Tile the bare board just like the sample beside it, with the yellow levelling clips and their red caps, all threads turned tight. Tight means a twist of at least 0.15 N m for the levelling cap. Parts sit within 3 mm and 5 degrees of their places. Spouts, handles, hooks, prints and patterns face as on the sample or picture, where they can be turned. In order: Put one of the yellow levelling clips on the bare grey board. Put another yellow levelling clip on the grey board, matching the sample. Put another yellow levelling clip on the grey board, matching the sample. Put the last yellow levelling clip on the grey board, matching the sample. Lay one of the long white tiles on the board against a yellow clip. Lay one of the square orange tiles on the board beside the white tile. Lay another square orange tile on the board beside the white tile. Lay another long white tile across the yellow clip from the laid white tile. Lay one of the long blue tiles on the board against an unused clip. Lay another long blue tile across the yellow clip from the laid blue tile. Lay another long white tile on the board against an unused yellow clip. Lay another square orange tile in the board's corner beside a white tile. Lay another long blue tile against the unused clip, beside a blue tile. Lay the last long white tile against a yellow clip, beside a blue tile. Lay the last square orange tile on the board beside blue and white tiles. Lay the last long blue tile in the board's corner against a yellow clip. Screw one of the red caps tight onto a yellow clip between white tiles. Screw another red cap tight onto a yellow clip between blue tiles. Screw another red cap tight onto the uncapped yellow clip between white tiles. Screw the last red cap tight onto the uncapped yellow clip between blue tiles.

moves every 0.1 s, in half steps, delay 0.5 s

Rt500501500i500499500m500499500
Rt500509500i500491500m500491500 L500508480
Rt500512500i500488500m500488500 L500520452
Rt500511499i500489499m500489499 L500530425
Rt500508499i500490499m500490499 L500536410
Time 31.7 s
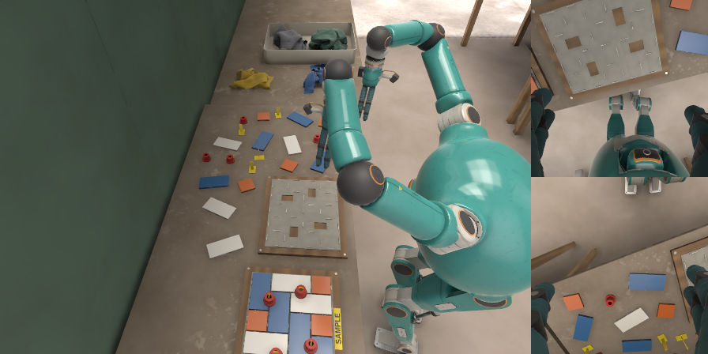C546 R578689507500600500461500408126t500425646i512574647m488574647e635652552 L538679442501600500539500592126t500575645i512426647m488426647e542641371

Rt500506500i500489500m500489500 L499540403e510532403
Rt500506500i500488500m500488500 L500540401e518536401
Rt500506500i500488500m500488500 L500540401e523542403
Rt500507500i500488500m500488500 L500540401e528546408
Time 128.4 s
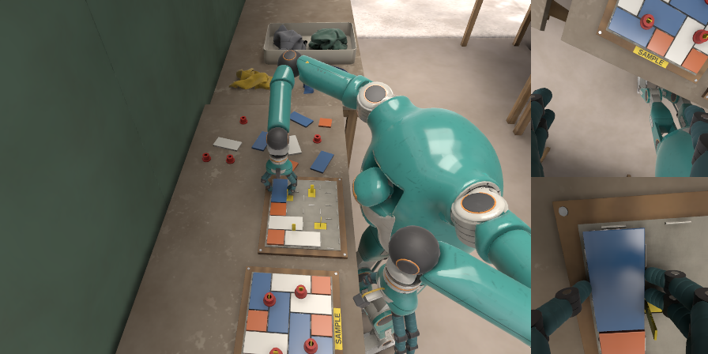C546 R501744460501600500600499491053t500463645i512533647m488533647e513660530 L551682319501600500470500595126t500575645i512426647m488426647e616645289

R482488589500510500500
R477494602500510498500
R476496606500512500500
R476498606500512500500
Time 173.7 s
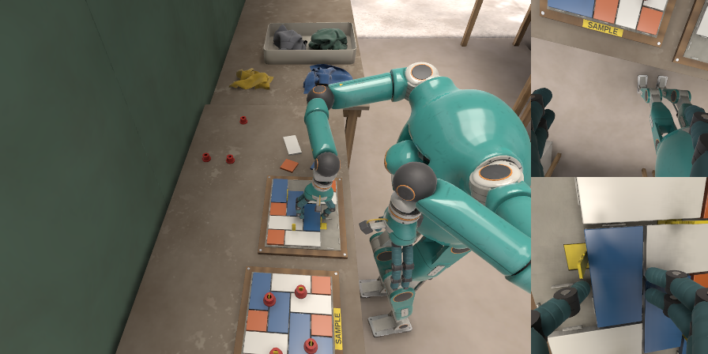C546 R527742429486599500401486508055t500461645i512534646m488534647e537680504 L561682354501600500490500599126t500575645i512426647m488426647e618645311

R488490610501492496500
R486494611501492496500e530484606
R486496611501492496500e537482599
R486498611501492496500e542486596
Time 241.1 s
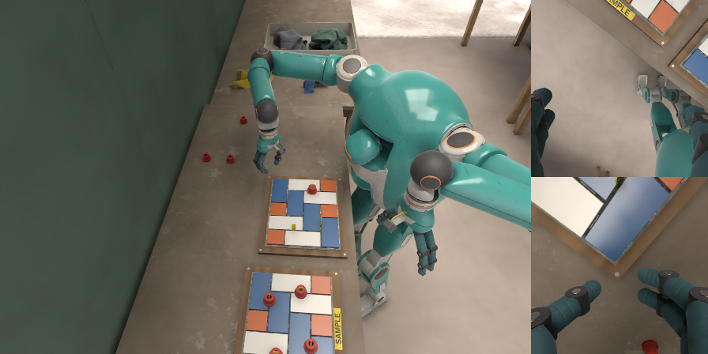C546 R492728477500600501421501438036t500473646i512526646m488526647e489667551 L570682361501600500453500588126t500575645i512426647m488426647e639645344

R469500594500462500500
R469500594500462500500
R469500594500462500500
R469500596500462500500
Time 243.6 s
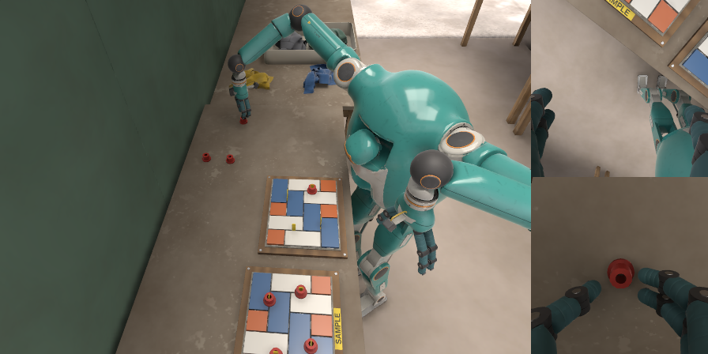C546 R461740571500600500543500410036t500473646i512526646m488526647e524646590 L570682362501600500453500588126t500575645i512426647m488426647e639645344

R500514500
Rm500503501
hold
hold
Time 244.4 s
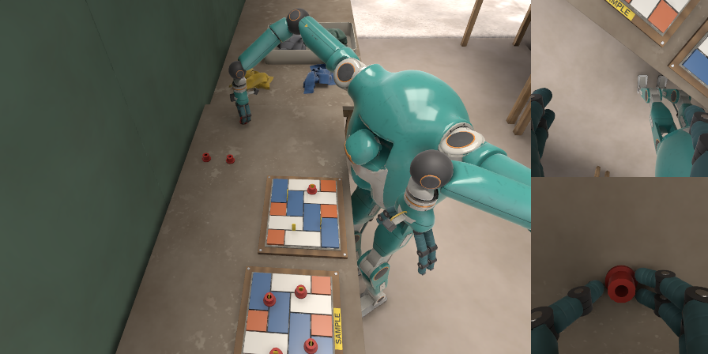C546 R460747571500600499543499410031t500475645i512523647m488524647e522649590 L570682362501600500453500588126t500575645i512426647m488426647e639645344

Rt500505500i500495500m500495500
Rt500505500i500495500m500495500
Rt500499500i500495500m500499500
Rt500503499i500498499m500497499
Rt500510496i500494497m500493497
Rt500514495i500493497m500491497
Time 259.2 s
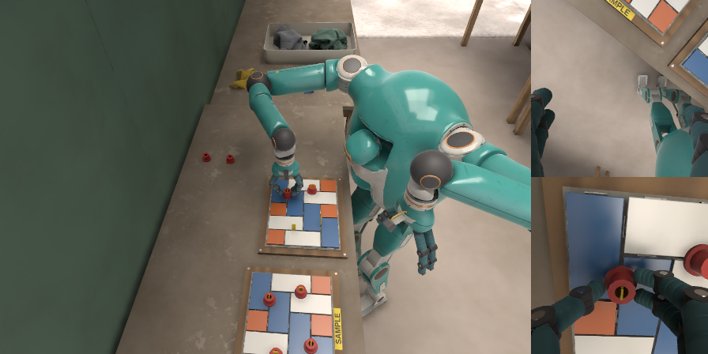C546 R507739453504600499599497515027t500477646i512522646m488521646e484678526 L570682362501600500453500588126t500575645i512426647m488426647e639645344

R500500500498436500500
R500500500498476500500
Re500492500
hold
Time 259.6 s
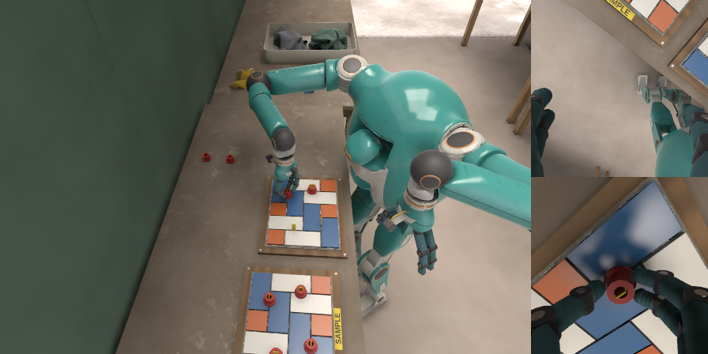C546 R507739453504600499557499582027t500477646i512522646m488521646e484677525 L570682362501600500453500588126t500575645i512426647m488426647e639645344

hold
R500500500500504500500t500505500i500497501m500497501
R500500500500508500500i500496501m500496501
R500500500500510500500t500506500i500496500m500496500
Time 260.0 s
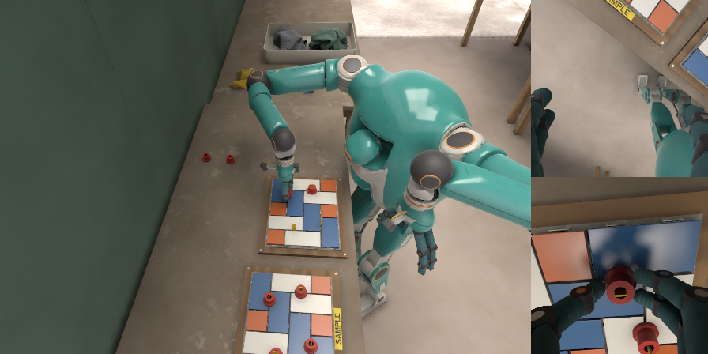C546 R507739453505600499510501599027t500477646i512522646m488521646e484676525 L570682362501600500453500588126t500575645i512426647m488426647e639645344

R500500500502510500500t500503500i500494500m500494500
R500500502502510500500t500500499i500494500m500499500
R500500502500512500500t500500499m500499499
R500500500500528500500t500507498i500497499m500495498
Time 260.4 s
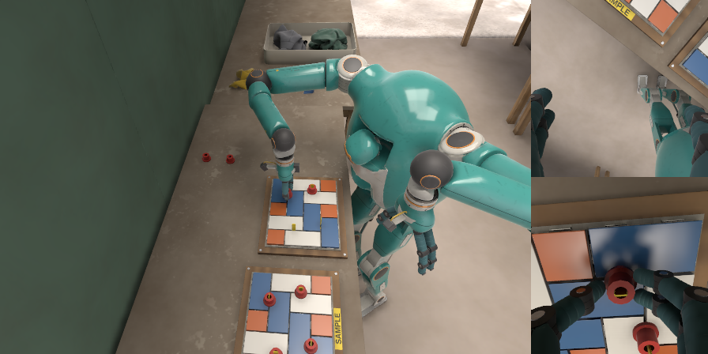C546 R507739453505600498511501599026t500478646i512521646m488521646e484675525 L570682362501600500453500588126t500575645i512426647m488426647e639645344

R500500500502550500500t500515495i500494497m500490497
R500502500504576500500i500493496
R500502502504596500500t500514495i500491496m500489497
R500500502504606500500t500515494i500490496m500489496
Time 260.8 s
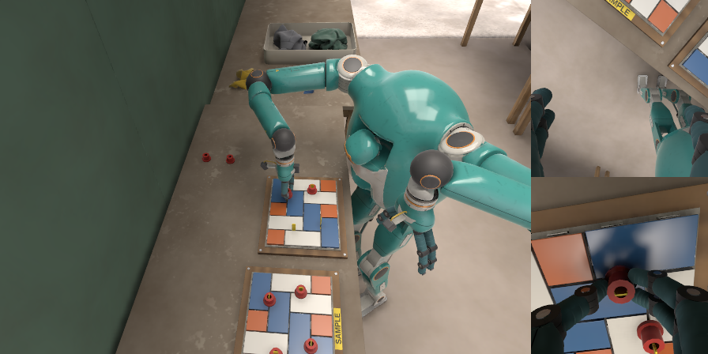C546 R507739453504600499518500598019t500481646i512516647m488518648e484675525 L570682361501600500453500588126t500575645i512426647m488426647e639645344

R500500502504608500500
R502500502504608500500t500516493i500489495m500488495
R502500502504608498500m500487495e500502502
R502500502504608498500t500517493
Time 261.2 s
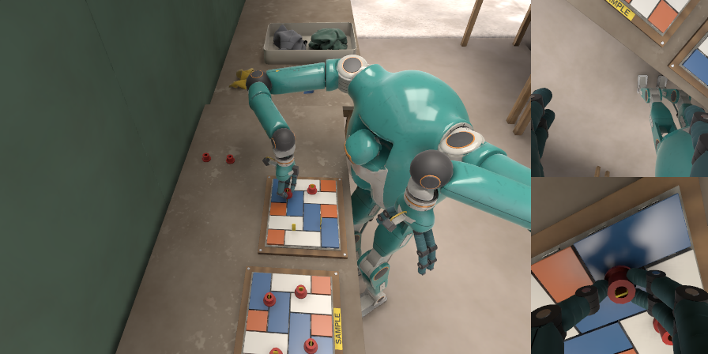C546 R507739453504600499552499585016t500483645i512515647m488517647e484676525 L570682361501600500453500588126t500575645i512426647m488426647e639645344

R502500502504608500500t500518492i500487495m500486495
R502500500504608500500t500519492
R502500500504608498500i500486494m500485494
R502500500504608498500
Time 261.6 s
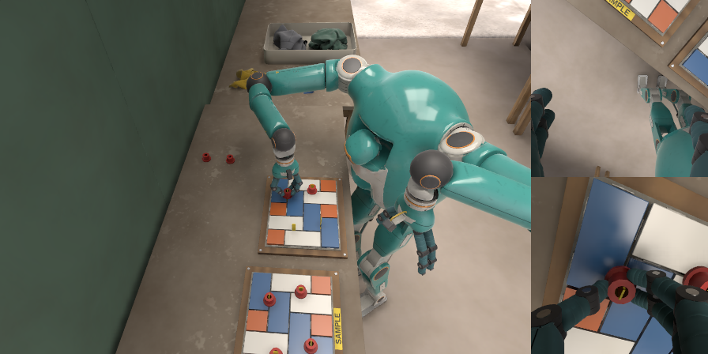C546 R507739453504600499597497522016t500483645i512515646m488517647e484678526 L570682362501600500453500588126t500575645i512426647m488426647e639645344

R502500500504608500500
R502500500504608500500
R502500500504608500500e502504498
R502500498504608498500
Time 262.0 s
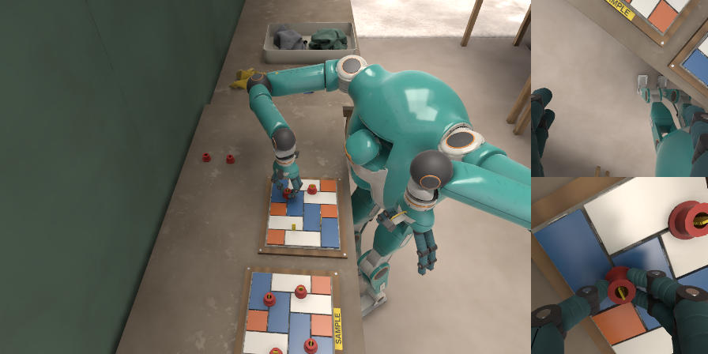C546 R507739453504600499584496445015t500483645i512515646m488516646e484679526 L570682362501600500453500588126t500575645i512426647m488426647e639645344

R502500498504610498500
R502502500504610500500
R500500500504608500500
R500500498504608498500
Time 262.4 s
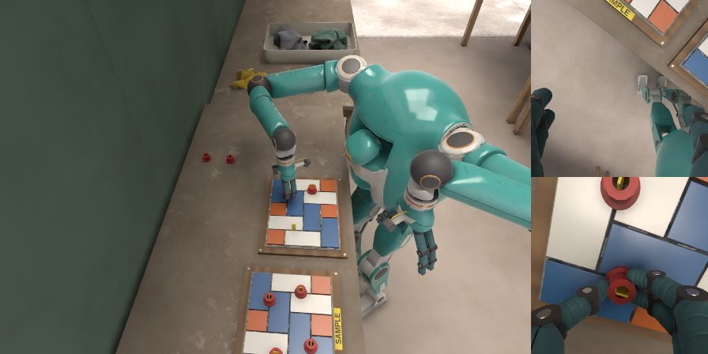C546 R508739453504600499518498402015t500483645i512515646m488516646e485682526 L570682361501600500453500588126t500575645i512426647m488426647e639645344

R500500498504608498500e500506498
R500500500504608500500
R500502500504608500500
R500502500504608500500
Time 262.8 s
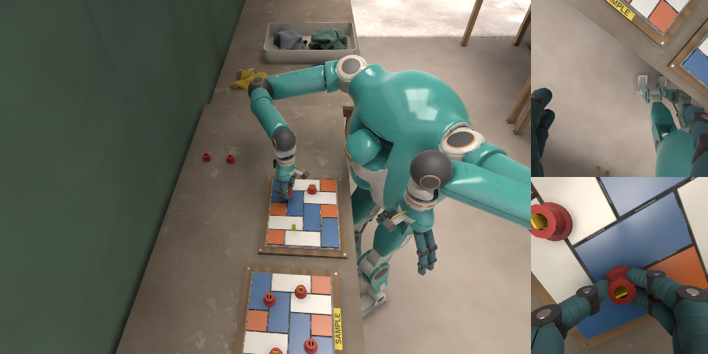C546 R508740453504600499441501419015t500483645i512515646m488516646e485683526 L570682362501600500453500588126t500575645i512426647m488426647e639645344

R500500500504608500500
R500500500504608498500
R498502500504600498500e502508500
R500500500502564500500
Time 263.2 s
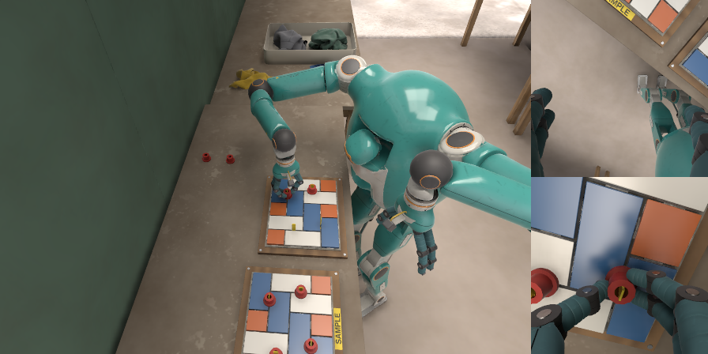C546 R508740453504600499401504487015t500483645i512515646m488516646e485685526 L570682362501600500453500588126t500575645i512426647m488426647e639645344

R500500500
hold
R500500500500500500500
hold
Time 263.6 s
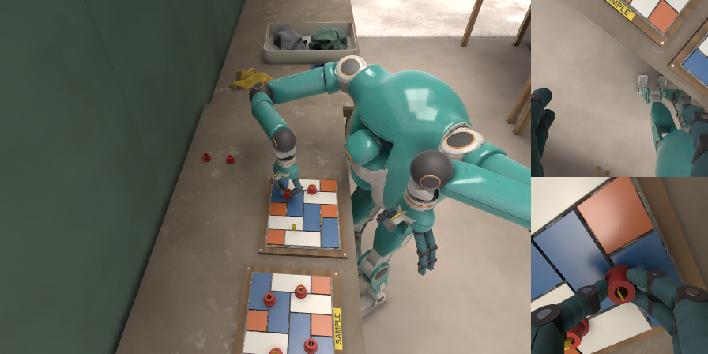C546 R508740453504600499422504562015t500483645i512515646m488516646e486688525 L570682362501600500453500588126t500575645i512426647m488426647e639645344

Rt500515494i500490496m500489496
R500500500500496500500t500505498i500496499m500496499
R500500500500490500500t500499500i500501500m500501500
R500500500498476500500t500498500i500502500m500502500
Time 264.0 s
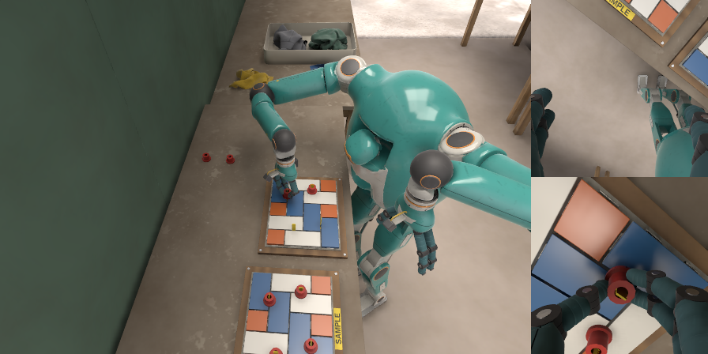C546 R507740452504600499442503582015t500483645i512515646m488516646e486689525 L570682361501600500453500588126t500575645i512426647m488426647e639645344

R500500500498456500500t500497500i500503500m500503500
R500500500498428500500t500497500i500504500m500504500
R502500500496404500500t500497500
R502500502496392500500
R500500502496390500500i500502500
R500500500496390500500
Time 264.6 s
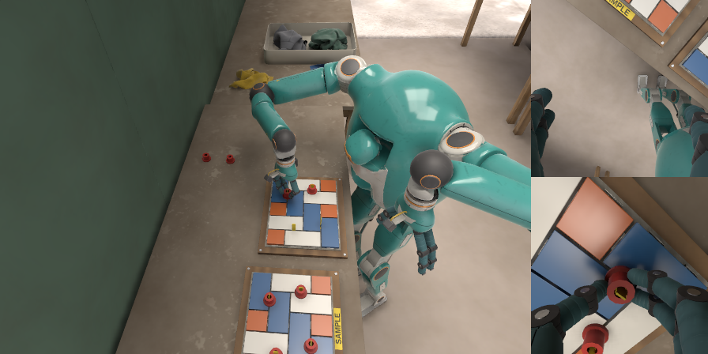C546 R507740452504600499435504576019t500481646i512516646m488518646e486688525 L570682362501600500453500588126t500575645i512426647m488426647e639645344

R500500500496390500500e496482502
R500500502496390500500i500501500
R500500502496390500500
R500500502496390500500
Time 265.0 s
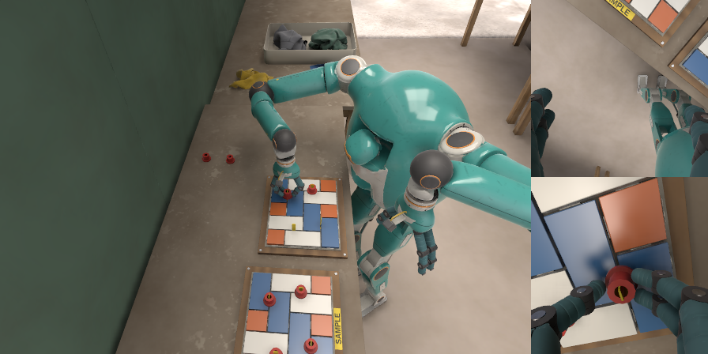C546 R508740453504600499402504521026t500477646i512520646m488521646e486687525 L570682362501600500453500588126t500575645i512426647m488426647e639645344

R500500502496390500500
R500500502496390500500
R500500500496390500500
R498500500496390500500
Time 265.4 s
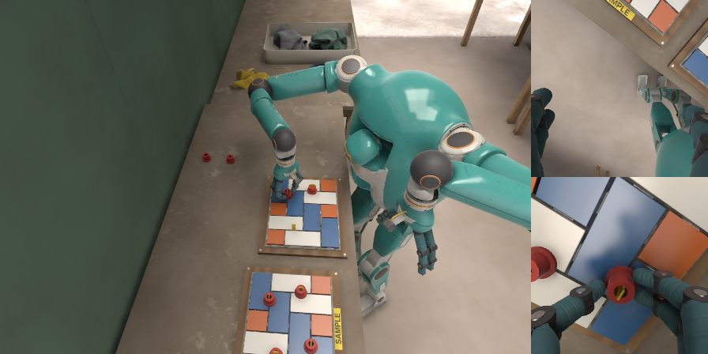C546 R508740453504600499418503442027t500477646i512521646m488522646e485684526 L570682362501600500453500588126t500575645i512426647m488426647e639645344

R498500500496390500500e498486500
R498500500496390502500
R498500500496390502500
R500500500496388500500
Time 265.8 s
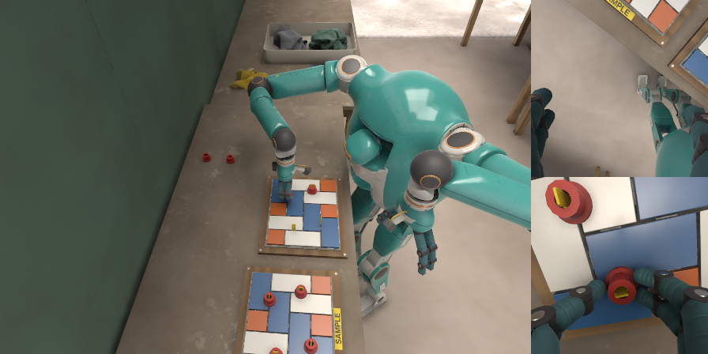C546 R508740453504600499487499401027t500477646i512522646m488522646e485682526 L570682362501600500453500588126t500575645i512426647m488426647e639645344

R498500500496390500500
R498500498496390500500
R498500498496390500500
R500500498496390500500e498488498
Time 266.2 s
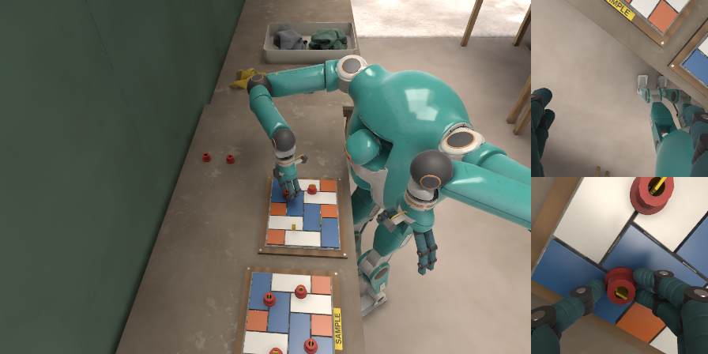C546 R507740453504600499563497423027t500477646i512522646m488522646e484680526 L570682362501600500453500588126t500575645i512426647m488426647e639645344

R500500500496390500500
R500500500496390500500
R500500498496390500500
R500500498496390502500
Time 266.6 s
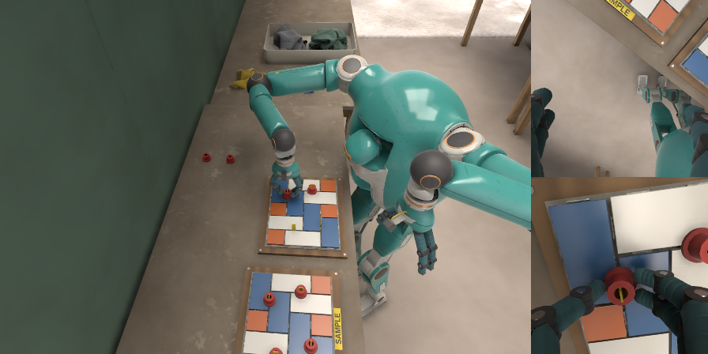C546 R507740453504600499600496494027t500477646i512522646m488522646e484679526 L570682362501600500453500588126t500575645i512426647m488426647e639645344

R500500500496396502500
R500500500498434500500
hold
hold
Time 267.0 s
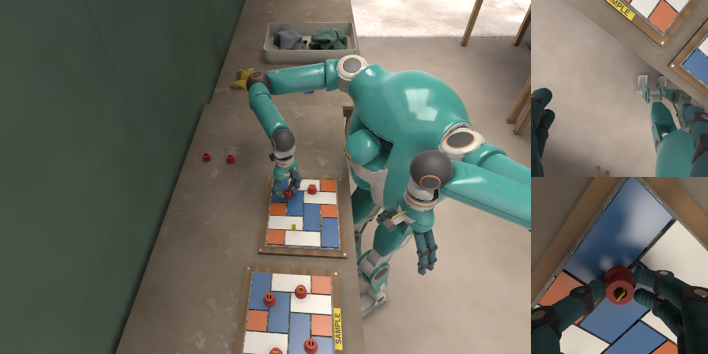C546 R507740453504600499572498569027t500477646i512522646m488522646e484677525 L570682362501600500453500588126t500575645i512426647m488426647e639645344

hold
R500500500500504500500t500506500i500496500m500495500
R500500500500508500500
R500500500500510500500t500506500i500496500
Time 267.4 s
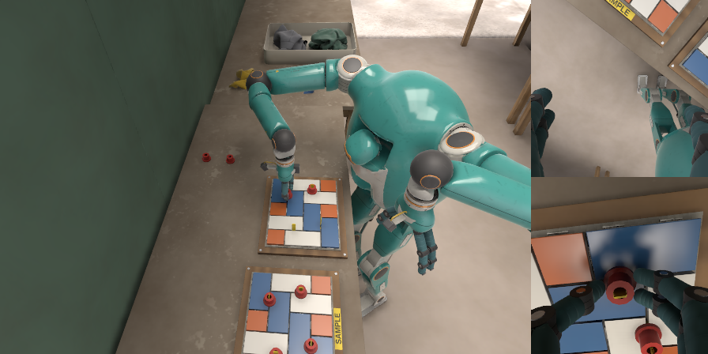C546 R507740453504600499511501599027t500477646i512522646m488522646e484676525 L570682362501600500453500588126t500575645i512426647m488426647e639645344

R500500502500510500500t500501499i500496500m500499500
R500500502500508500500i500496500
R500500500500512500500i500499500
R500500500500530500500t500509497i500496498m500494498
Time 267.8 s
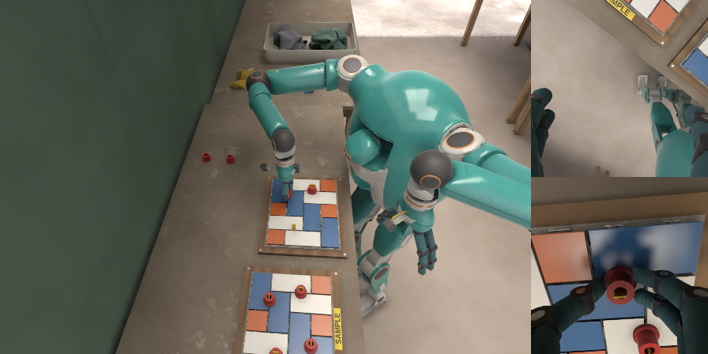C546 R507740453504600499511501599026t500478646i512521646m488521646e484676525 L570682362501600500453500588126t500575645i512426647m488426647e639645344

R500500500502550500500t500515495i500492497m500490497e500496500
R500500502504576500500i500493497
R500500502504596500500t500514495i500491497m500490497
R502500502504606498500
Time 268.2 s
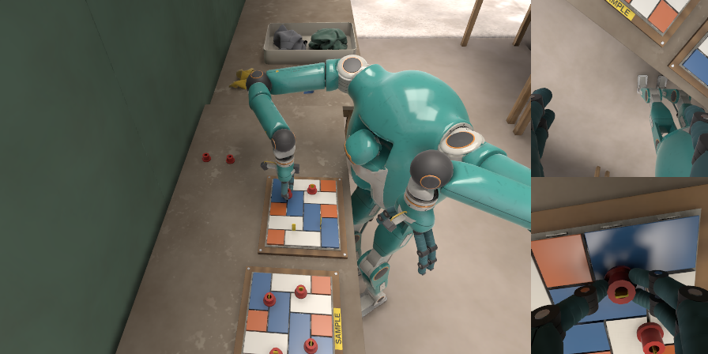C546 R507740453504600499518501598020t500481646i512517647m488519647e484676525 L570682362501600500453500588126t500575645i512426647m488426647e639645344

R502500502504608498500t500514494m500489496
R502500502504608500500i500490496
R502500502504608500500t500516493i500489495m500488495
R502500500504608500500e500502500
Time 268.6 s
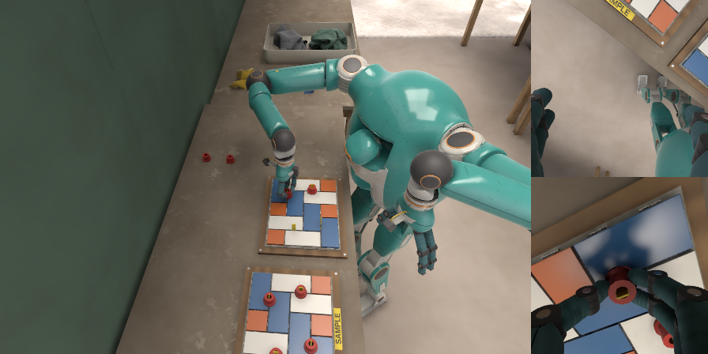C546 R507740453504600499552499585016t500483645i512516646m488517646e484676525 L570682361501600500453500588126t500575645i512426647m488426647e639645344

R502500500504608500500t500518492i500487495m500486495
R502500500504608498500t500519492
R502500500504608498500
R502500500504608500500
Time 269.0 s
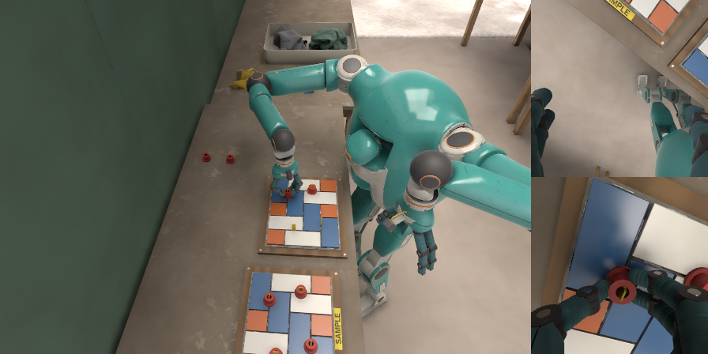C546 R507740453504600499597496522016t500484645i512516646m488517646e484678526 L570682361501600500453500588126t500575645i512426647m488426647e639645344

R502500500504608500500
R502500498504608500500
R502500498504608500500e500504500
R502500498502608500500
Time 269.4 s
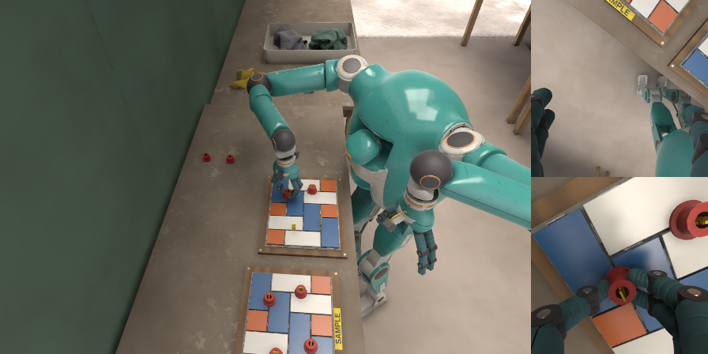C546 R507740453504600499583496445015t500484645i512516646m488517646e484679526 L570682362501600500453500588126t500575645i512426647m488426647e639645344

R502500498502608500500
R500500498504608498500
R500500498504608498500
R500500500504608500500
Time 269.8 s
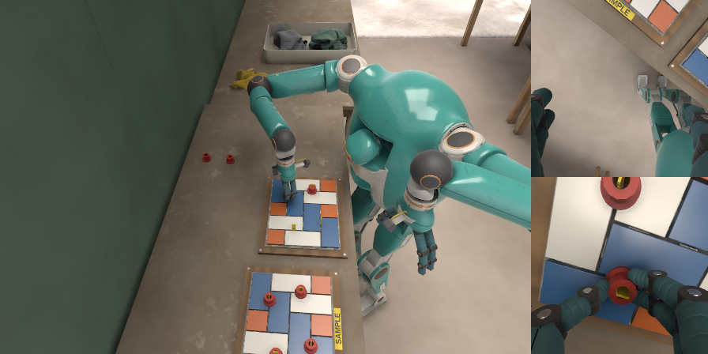C546 R508740453504600499518498402015t500484645i512516646m488517646e485682526 L570682362501600500453500588126t500575645i512426647m488426647e639645344

R500502500504608500500
R500502498504608498500e502506498
R500502498504608498500
R500502500504608500500
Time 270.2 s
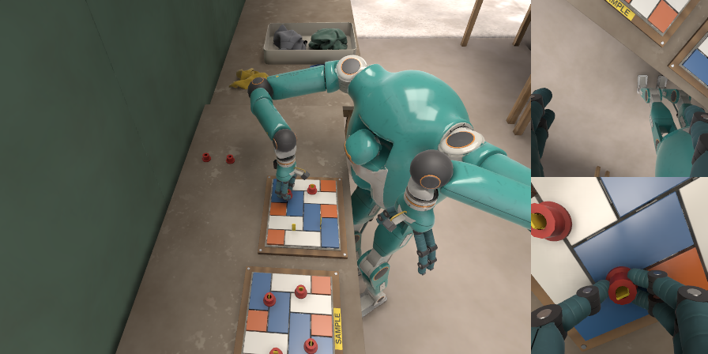C546 R508740453504600499442501419015t500484645i512516646m488517646e485684526 L570682362501600500453500588126t500575645i512426647m488426647e639645344

R500502500504608500500
R498500500504608500500
R498500502504600498500
R500502502502564498500
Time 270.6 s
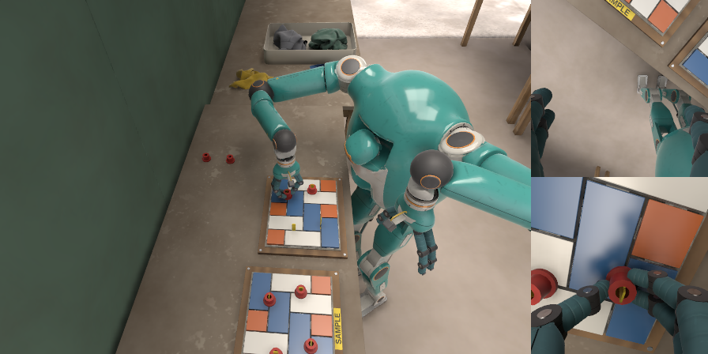C546 R508740453504600499401504486015t500484645i512516646m488517646e485686526 L570682362501600500453500588126t500575645i512426647m488426647e639645344

R500502500500524500500
hold
hold
R500500502500496500500t500514494i500490496m500489496
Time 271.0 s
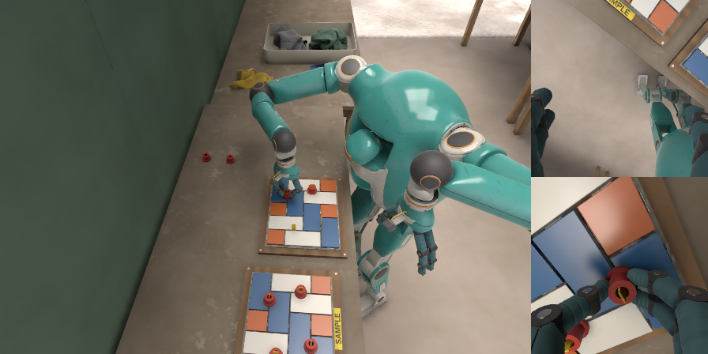C546 R508740452504600499421504562015t500484645i512516646m488517646e486689525 L570682361501600500453500588126t500575645i512426647m488426647e639645344

R500500502500490500500t500505498i500497499m500496499
R500500500500474500500t500499500i500501500m500501500
R500500500498456500500t500498500i500502500m500502500
R500500500498432500500t500498500i500503500m500504500e496486502
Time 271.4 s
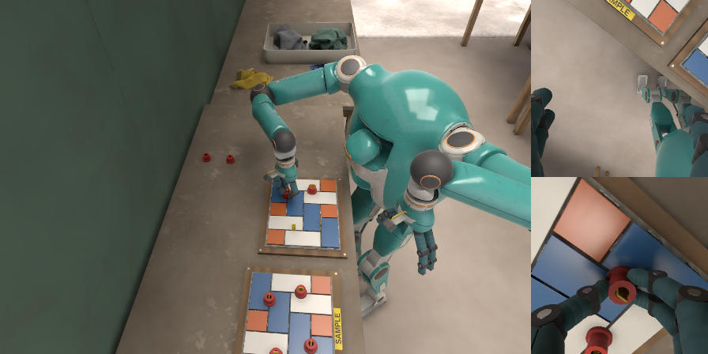C546 R507740452504600498442504581015t500484645i512516646m488517646e486690525 L570682362501600500453500588126t500575645i512426647m488426647e639645344

R500500500496410500500t500497500i500504500m500504500
R500500500496400500500i500503500
R500500502496398500500i500501500m500501500
R500500500496396500500t500499500
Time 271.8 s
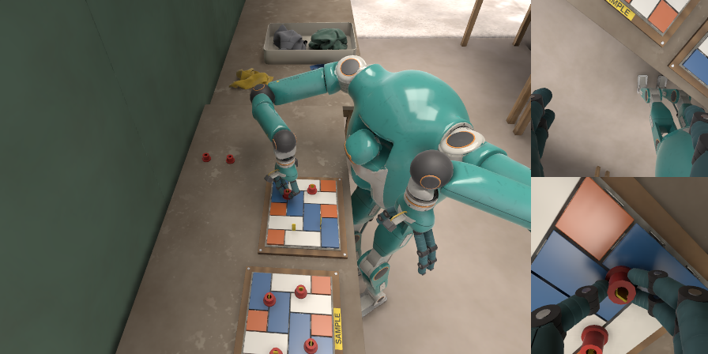C546 R508740453504600499435503576017t500482645i512516646m488517646e486690525 L570682362501600500453500588126t500575645i512426647m488426647e639645344

R502500500496396500500t500499500i500501500
R502500502496398500500t500499500
R500500502496398500500t500499500i500501501
R500500500496398500500e496484500
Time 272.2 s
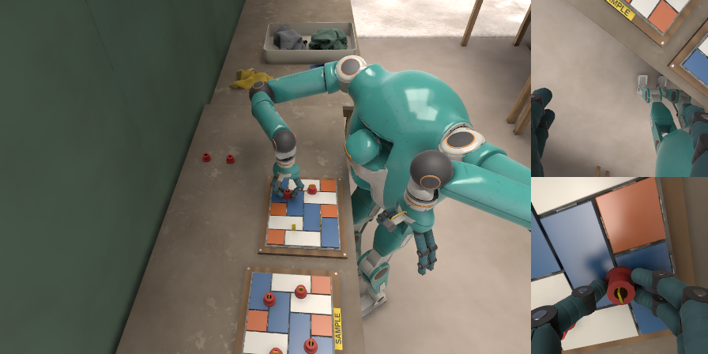C546 R508741453504600499403504524025t500479646i512520646m488521646e486687526 L570682362501600500453500588126t500575645i512426647m488426647e639645344

R500500500496398500500
R498500502496398502500
R498500502496396502500
R498500500496396500500
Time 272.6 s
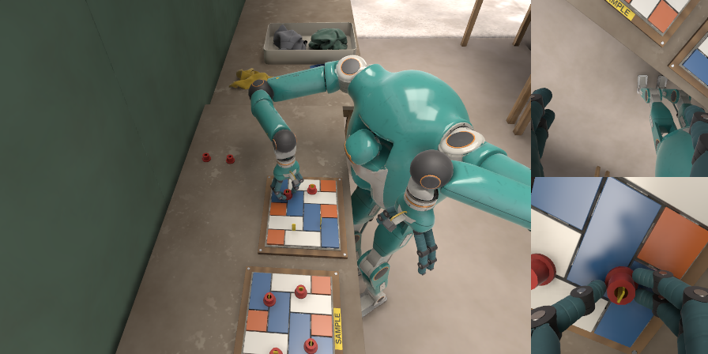C546 R508741453504600499414503449026t500478646i512521646m488522646e485685526 L570682361501600500453500588126t500575645i512426647m488426647e639645344

R500500500498398500500
R500500500498398500500
R500498500496396500500
R498500500496398500500
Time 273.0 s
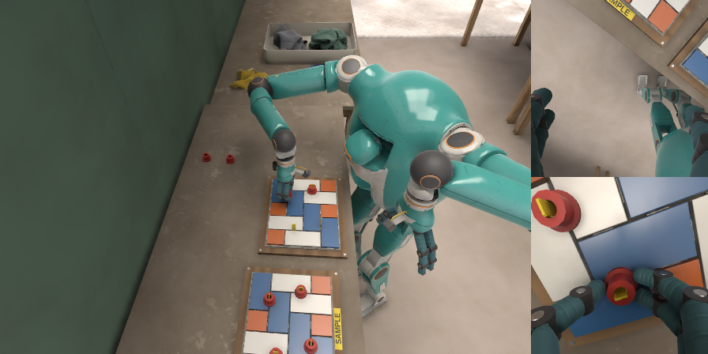C546 R508741453504600498473500404027t500477646i512522647m488522646e485682526 L570682361501600500453500588126t500575645i512426647m488426647e639645344

R498500500496398500500e498486500
R498500500496396500500
R498500500496396502500
R500500500496398502500
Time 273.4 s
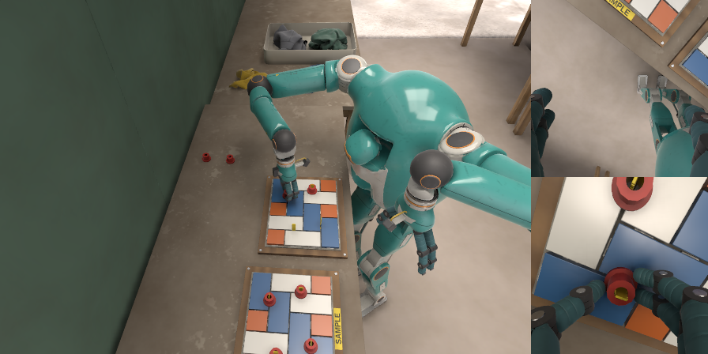C546 R508741453504600499547497412027t500477646i512522647m488522646e484681526 L570682362501600500453500588126t500575645i512426647m488426647e639645344

R500500498496398500500
R500500498496398500500
R500500498496398500500
R500500500496396500500
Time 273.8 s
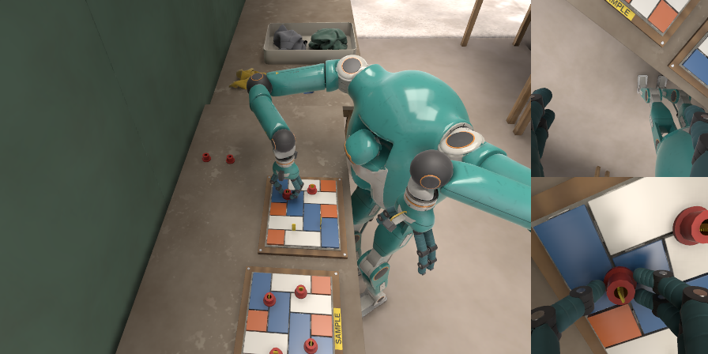C546 R507740453504600499595495470027t500477646i512522647m488522646e484679526 L570682362501600500453500588126t500575645i512426647m488426647e639645344

R500500500496396502500e500488498
R500500500496398502500
R500500498498404500500
R500502500498440500500
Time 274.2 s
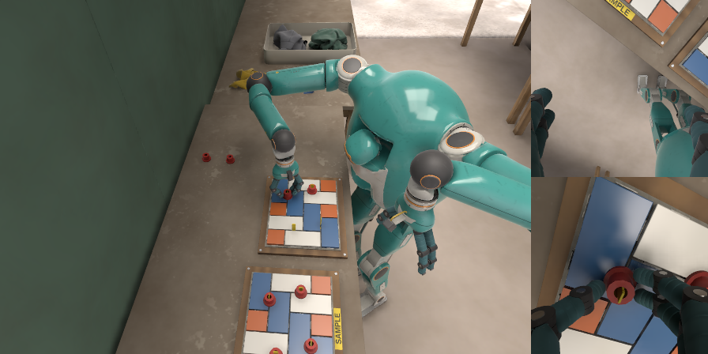C546 R507741453504600499590497544027t500477646i512522647m488522646e484678526 L570682362501600500453500588126t500575645i512426647m488426647e639645344

R500500500498478500500
hold
hold
R500500500500504500500t500505500i500495500m500496500
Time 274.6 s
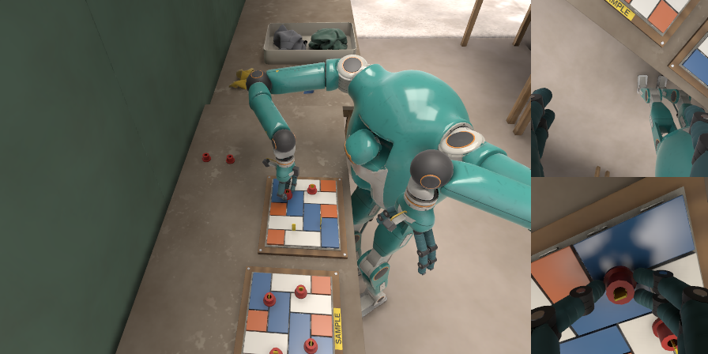C546 R507740453504600498533500594027t500477646i512522647m488522646e484676525 L570682362501600500453500588126t500575645i512426647m488426647e639645344

R500500500500508500500
R500500500500510500500t500505500i500494500m500496500
R500500500502510500500i500498500m500496500
R500500500502510500500t500500499i500499499m500495500
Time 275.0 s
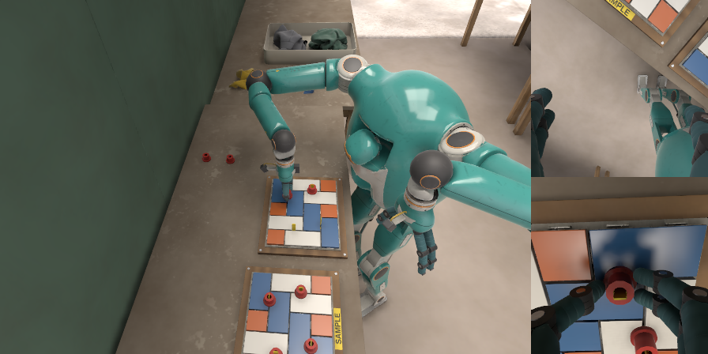C546 R507741453504600498507501600027t500477646i512522647m488522646e484676525 L570682362501600500453500588126t500575645i512426647m488426647e639645344

R500500500500512500500t500504498i500496498m500498499
R500500500500528500500t500512496i500491497m500494498
R500500500502550500500t500519492i500486495m500489495
R500500502502574500500t500521492i500485495m500487495
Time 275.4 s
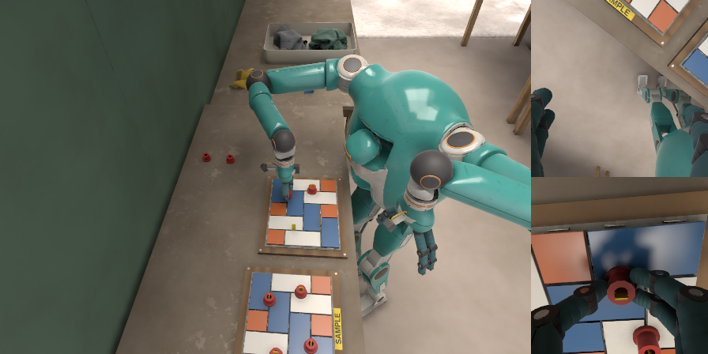C546 R507741453504600498511501599020t500481646i512518647m488518646e484676525 L570682362501600500453500588126t500575645i512426647m488426647e639645344

R500500502504590500500m500486495
R500500502504598498500t500519492e500500500
R500500502504600498500
R502500502504600500500
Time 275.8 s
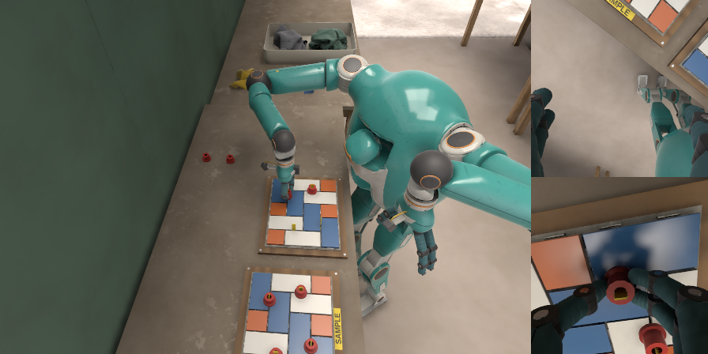C546 R507741453504600498524500597018t500481645i512516646m488517646e484676525 L570682361501600500453500588126t500575645i512426647m488426647e639645344

R502500502504602500500
R502500502504602500500
R502500502504600500500
R502500500504600498500
